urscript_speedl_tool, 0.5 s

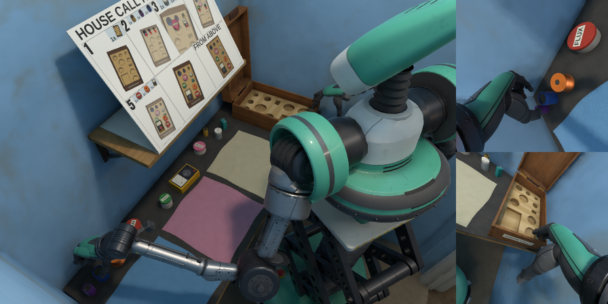R 364 798 891, 0 100 0, -71 1 70, 96, tips 15 -12 123, 21 106 124, 4 106 125, -13 107 122, -28 104 102. L -390 836 309, -29 89 -36, 77 0 -64, 29, tips 15 -16 124, 15 -77 125, 6 -44 74, -10 -40 66, -21 -39 59. Base. Camera 912, -2 76 65, 100 3 0

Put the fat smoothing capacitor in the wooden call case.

speedl(in_tool([0.000, 0.000, 0.000, 0.00, 0.00, 0.00]), a=5) # right
rq_move(0) # right
set_thumb([0.000, 0.000, 0.000]) # right
set_index([0.000, 0.000, 0.000]) # right
set_middle([0.000, 0.000, 0.000]) # right
set_ring([0.000, 0.000, 0.000]) # right
set_little([0.000, 0.000, 0.000]) # right
speedl(in_tool([0.026, -0.001, 0.050, 0.00, 0.00, 0.00]), a=5) # left
rq_move(174) # left
set_thumb([0.000, 0.004, 0.000]) # left
set_index([0.000, -0.003, 0.000]) # left
set_middle([0.000, 0.000, 0.000]) # left
set_ring([0.000, 0.000, 0.002]) # left
set_little([0.000, 0.000, 0.002]) # left
set_base([0.000, 0.000, 0.000])
